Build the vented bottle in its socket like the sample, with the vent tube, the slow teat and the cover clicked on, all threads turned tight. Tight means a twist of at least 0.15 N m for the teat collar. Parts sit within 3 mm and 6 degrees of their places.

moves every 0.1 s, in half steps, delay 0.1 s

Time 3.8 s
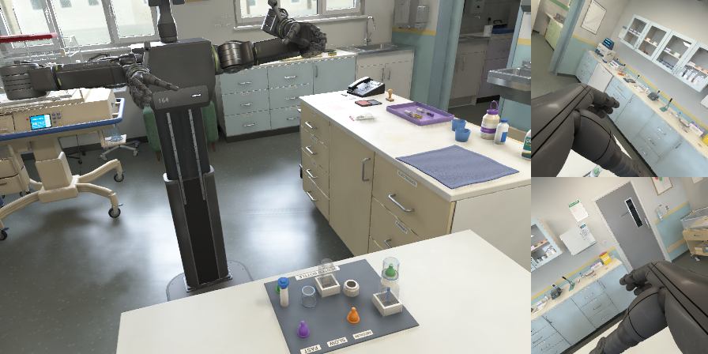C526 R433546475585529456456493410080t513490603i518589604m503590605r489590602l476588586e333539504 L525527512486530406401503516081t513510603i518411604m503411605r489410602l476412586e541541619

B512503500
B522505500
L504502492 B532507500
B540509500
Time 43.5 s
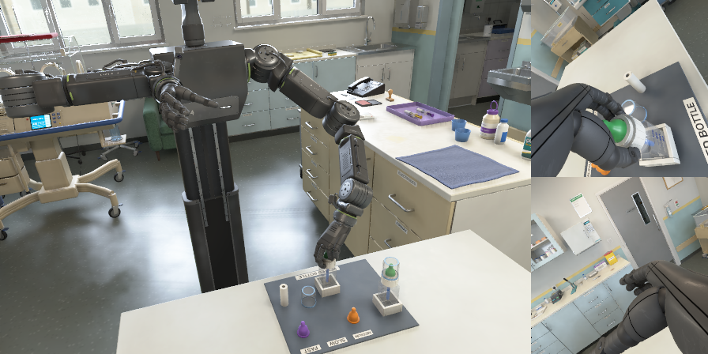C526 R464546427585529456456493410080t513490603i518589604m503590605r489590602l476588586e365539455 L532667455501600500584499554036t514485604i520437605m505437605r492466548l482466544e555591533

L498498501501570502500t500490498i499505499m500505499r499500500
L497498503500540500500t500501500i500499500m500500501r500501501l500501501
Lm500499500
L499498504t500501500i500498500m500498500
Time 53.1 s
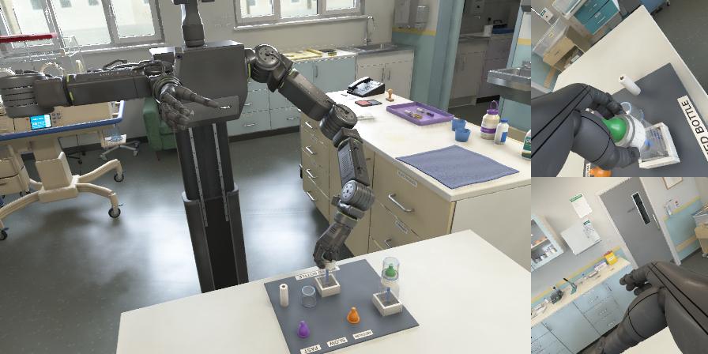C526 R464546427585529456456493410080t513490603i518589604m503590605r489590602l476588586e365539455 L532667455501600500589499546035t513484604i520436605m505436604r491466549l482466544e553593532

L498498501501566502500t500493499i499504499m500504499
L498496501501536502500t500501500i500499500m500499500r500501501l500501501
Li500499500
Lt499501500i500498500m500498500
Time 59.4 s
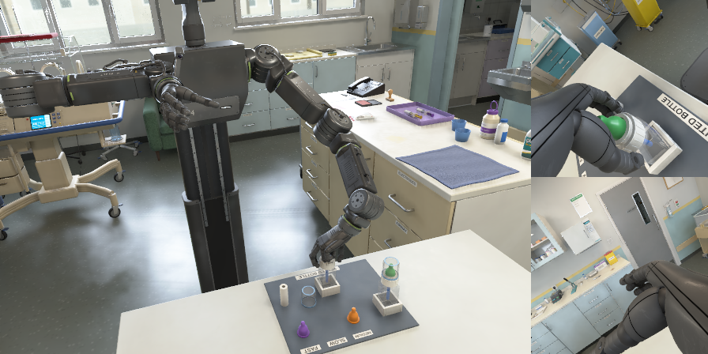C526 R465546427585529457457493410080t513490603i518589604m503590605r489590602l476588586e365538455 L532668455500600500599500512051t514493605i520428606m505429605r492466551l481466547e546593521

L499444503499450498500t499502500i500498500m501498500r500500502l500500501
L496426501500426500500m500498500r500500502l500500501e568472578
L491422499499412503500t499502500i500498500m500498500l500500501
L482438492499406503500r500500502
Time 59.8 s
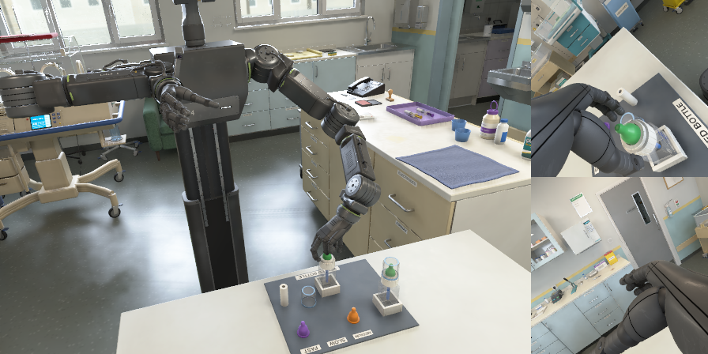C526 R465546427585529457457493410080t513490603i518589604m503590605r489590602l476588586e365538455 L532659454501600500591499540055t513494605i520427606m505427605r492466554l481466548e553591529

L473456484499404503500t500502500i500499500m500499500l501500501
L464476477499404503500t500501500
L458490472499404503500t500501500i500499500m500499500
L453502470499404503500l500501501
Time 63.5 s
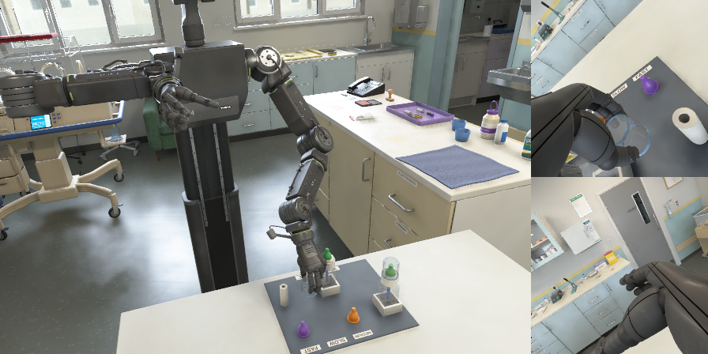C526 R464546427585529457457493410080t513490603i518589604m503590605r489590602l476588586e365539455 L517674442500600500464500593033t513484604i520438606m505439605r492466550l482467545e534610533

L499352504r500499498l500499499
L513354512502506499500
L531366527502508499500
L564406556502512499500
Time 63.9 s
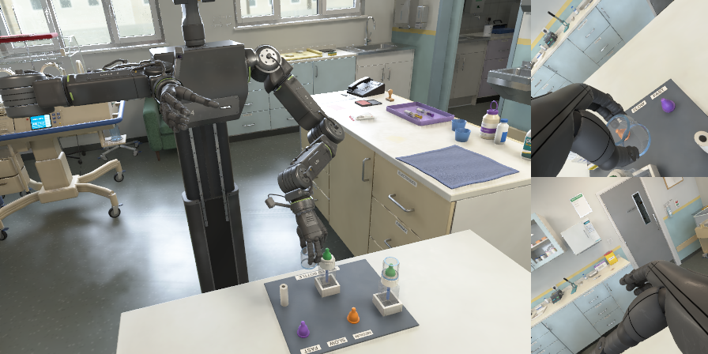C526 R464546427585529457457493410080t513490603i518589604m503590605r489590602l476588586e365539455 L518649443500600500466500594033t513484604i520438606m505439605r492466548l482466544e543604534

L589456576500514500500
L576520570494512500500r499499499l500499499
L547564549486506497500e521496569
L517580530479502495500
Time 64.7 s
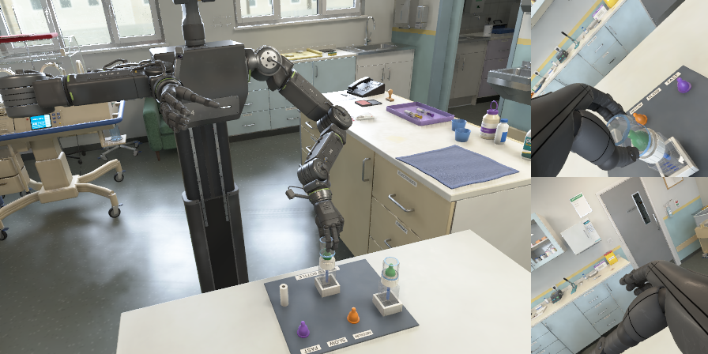C526 R465546427585529457457493410080t513490603i518589604m503590605r489590602l476588586e365538455 L531655456504599486474514595033t513484604i520438606m504439605r491465547l482465543e553600553

hold
hold
hold
L499502503497500503500
L501506502495500504500
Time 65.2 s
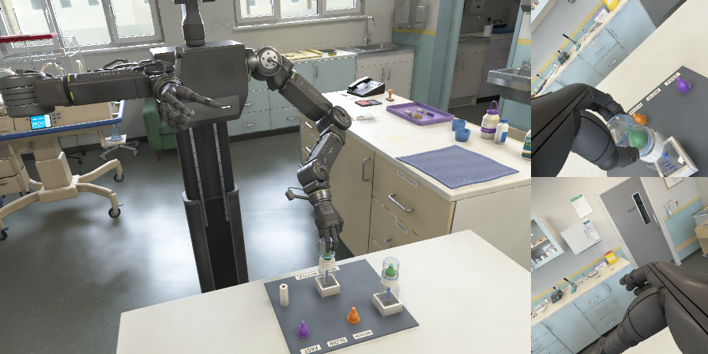C526 R465546427585529457457493410080t513490603i518589604m503590605r489590602l476588586e365538455 L531655456504599485474515595034t513484604i520438606m504438605r491465547l482465543e553600554

L501508502495500504500
L501506502
L499504498
L501502496
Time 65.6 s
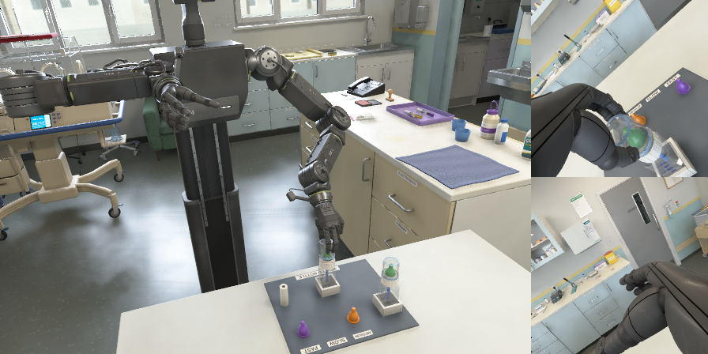C526 R465546427585529457457493410080t513490603i518589604m503590605r489590602l476588586e365538455 L532656456502598483474517595034t513484604i520438606m504438605r491465547l482465543e552601555

L500502494
L501502496503500501500
L501504497507500502500
L501504497512500504500
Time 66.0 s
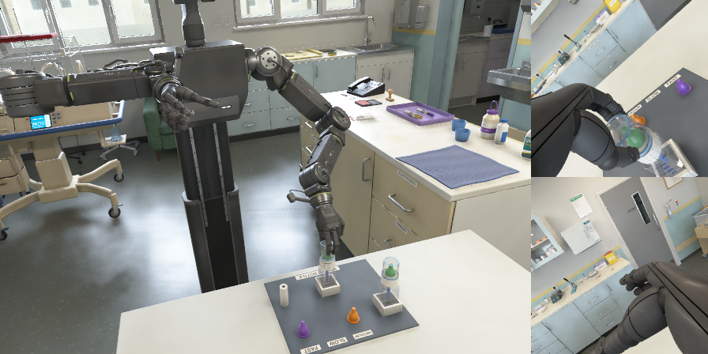C526 R465546427585529457457493410080t513490603i518589604m503590605r489590602l476588586e365538455 L532657455502599483474517595034t513484604i520438606m504438605r491465547l482465543e552601554

L501504497519500506500
L501502496524500506500
L499500498521500505500
hold
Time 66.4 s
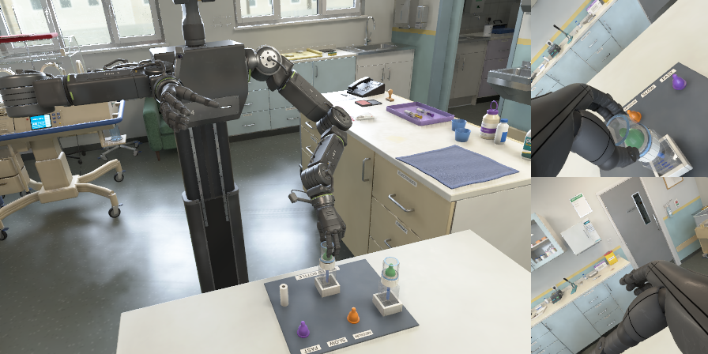C526 R465546427585529456457493410080t513490603i518589604m503590605r489590602l476588586e365538455 L532658455499600492473507596034t513484604i520438606m504438605r491465547l482465543e553600550

hold
hold
hold
hold
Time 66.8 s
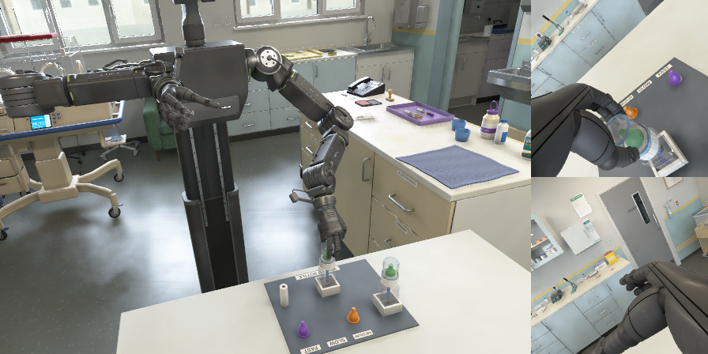C526 R465546427585529457457493410080t513490603i518589604m503590605r489590602l476588586e365538455 L532658455498600498473501596034t513484604i520438606m504438605r491465547l482465543e553599548

hold
L501506502t502470490i498517495r500499499
L501512502t502468489i498518495m501514495
L499516503m501515495
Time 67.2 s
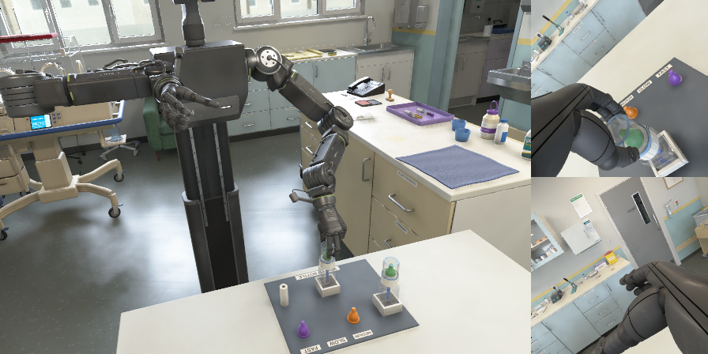C526 R465546427585529457457493410080t513490603i518589604m503590605r489590602l476588586e365538455 L532658455498600498473501596034t513484604i520438606m504438605r491465547l482465543e553599548

L499520503
L499524503
L499528503
L499528503
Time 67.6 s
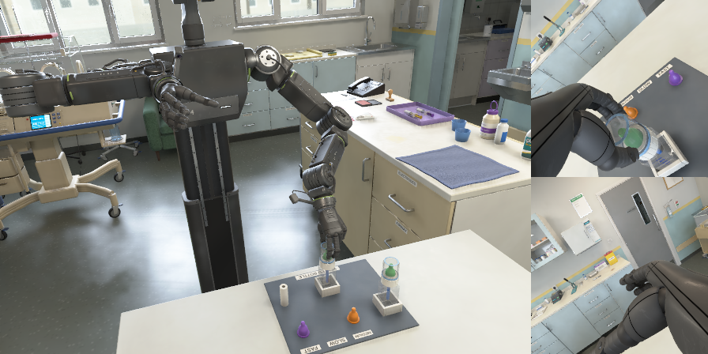C526 R464546427585529456457493410080t513490603i518589604m503590605r489590602l476588586e365538455 L532659455498600497473502596033t512485604i521438605m506439605r491464547l482465543e552599548

L499524504
L500514506
L500504506
L500494506
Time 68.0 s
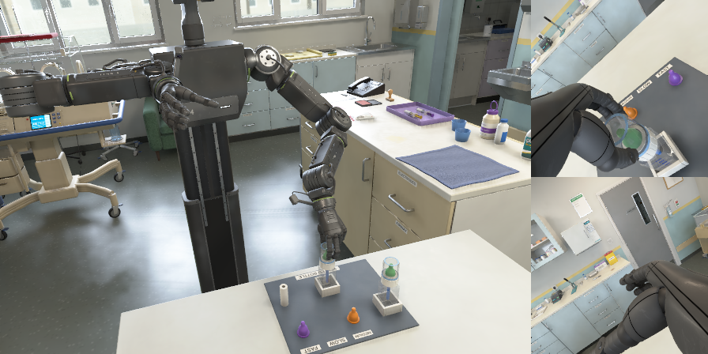C526 R464546427585529457457493410080t513490603i518589604m503590605r489590602l476588586e365539455 L532659454498600497473502596033t511485604i521439605m506439604r491464547l482465543e552600548

L499488504
L499488504t504467489i498516496m499515495
hold
hold
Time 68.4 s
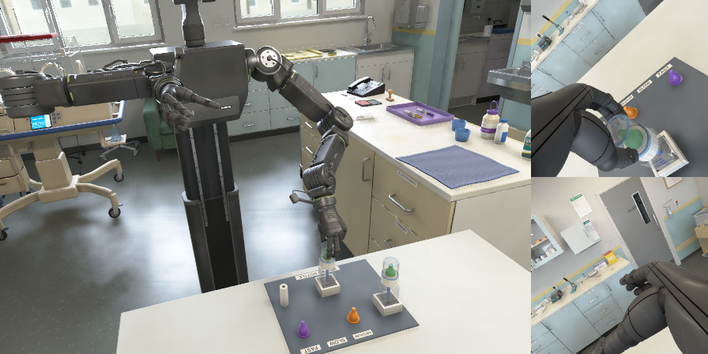C526 R465547426585529457457493410080t513490603i518589604m503590605r489590602l476588586e365539455 L532658455498600498473501596034t511485604i521439605m506439605r491464547l482465543e553599548

hold
hold
L499498503
L499500503
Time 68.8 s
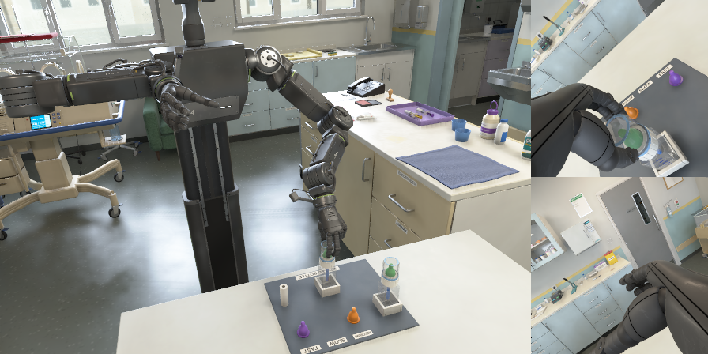C526 R465546427585529456457493410080t513490603i518589604m503590605r489590602l476588586e365538455 L532657455498600498473502596034t511485604i521439605m505439605r491464547l482465543e553599548

L499506503
L499508503t502482496i498508498m500508498
Lt500501500i500501500m500501500
L499500503i500499500m500499500
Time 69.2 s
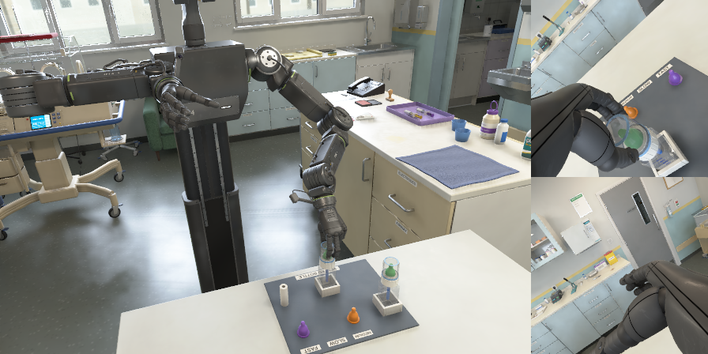C526 R465546427585529457457493410080t513490603i518589604m503590605r489590602l476588586e365538455 L532658455498600498473502596034t512485604i521438605m505439605r491464547l482465543e553599548

Lt500501500i500499500m500498500
L499484503t500501500i500498500m500498500
L499460503t500502500i500497500m500497500
L502434512498494507500t500507500i500492500m500492500r500501503l500500502
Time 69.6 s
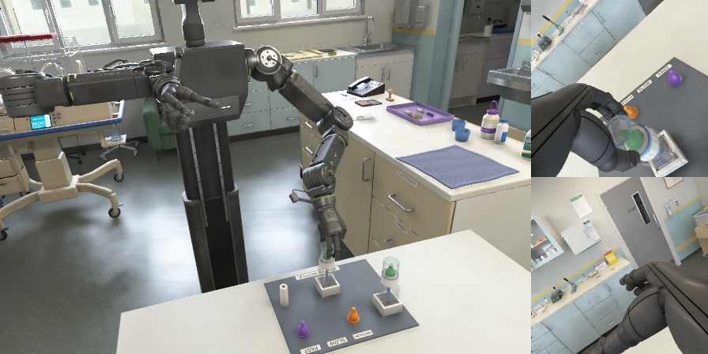C526 R465546427585529457457493410080t513490603i518589604m503590605r489590602l476588586e365538455 L532657455498600498473501596039t512488604i521436605m505436605r491464547l482465543e553599548

L504420528495486517500i499492500m500492500l500501503e534466530
L508430557488474532500t501504500r500501506l500501505
L511454585481462547500t501500500i499498500r500501504
L515476607474454558500r500500503
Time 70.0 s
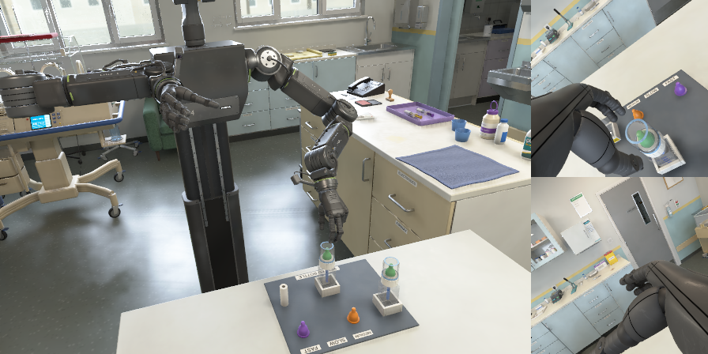C526 R465546427585529457457493410080t513490603i518589604m503590605r489590602l476588586e365539455 L532646460487599493464502593053t512494604i521428605m505429605r491465551l482466547e558595553

L515488618467450561500r500500502l500500501
L511492615465450557500l500500501
L505496604465456551500r500500502
L503498580471468538500l501500501
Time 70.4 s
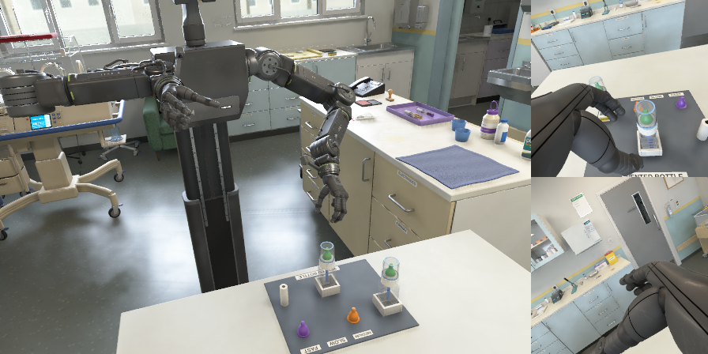C526 R465546427585529457457493410080t513490603i518589604m503590605r489590602l476588586e365539455 L534643478461586468438502579052t513493604i520428605m505428605r491466554l481466549e561587577

L502500548483480523500
Lr500501501
hold
L499500503l500501501
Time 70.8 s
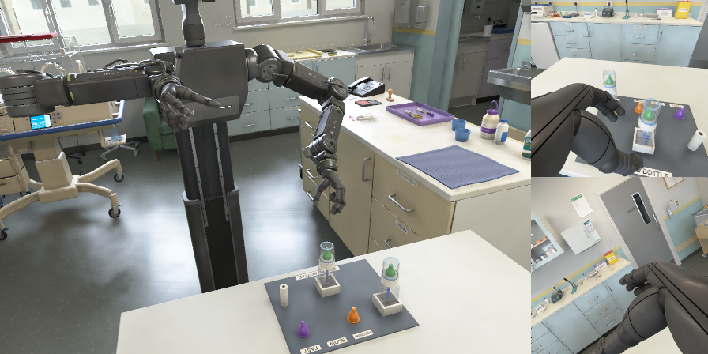C526 R465546427585529457457493410080t513490603i518589604m503590605r489590602l476588586e365539455 L535642485454577455430500571052t513493604i520428605m505428605r492466556l482467549e557584590

hold
hold
hold
hold
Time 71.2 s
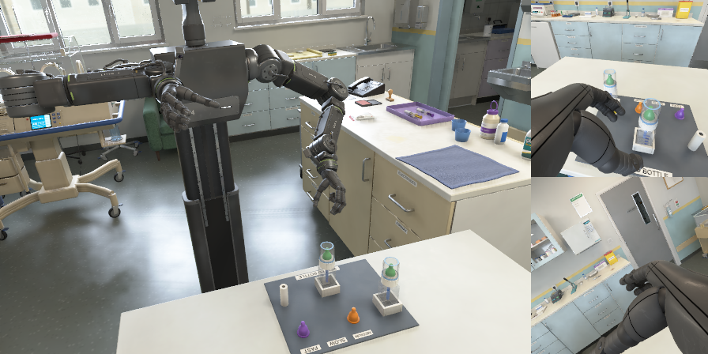C526 R465546427585529457457493410080t513490603i518589604m503590605r489590602l476588586e365539455 L535642485454577455429500571052t513493604i520428605m505428605r492467556l482467550e557584590

hold
hold
hold
hold
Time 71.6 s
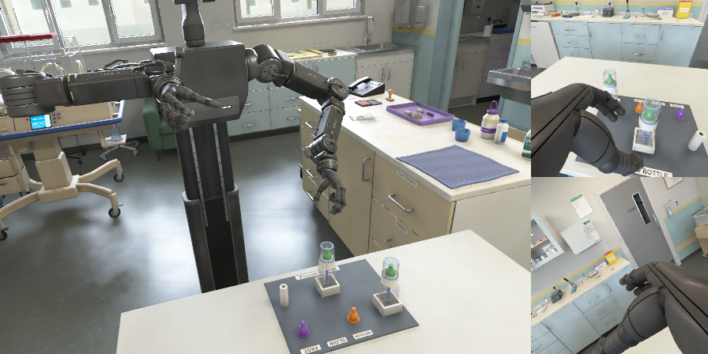C526 R465546427585529457457493410080t513490603i518589604m503590605r489590602l476588586e365539455 L535642485454577455429500571052t513493604i520428605m505428605r492467556l482467550e557584590

hold
hold
hold
hold
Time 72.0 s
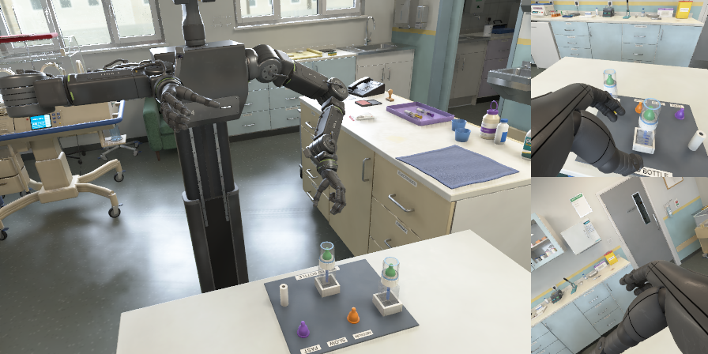C526 R465546427585529457457493410080t513490603i518589604m503590605r489590602l476588586e365539455 L535642485454577455429500571052t513493604i520428605m505428605r492467556l482467550e557584590

done
